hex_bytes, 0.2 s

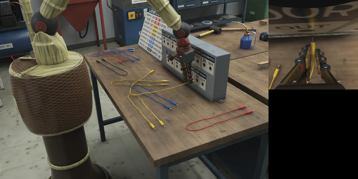R 250 635 1251, 18 98 8, 37 0 -93, 11. Base. Camera 716, -3 47 88, 100 7 0

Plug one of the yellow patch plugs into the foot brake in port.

84180380E800800800FFF800800800
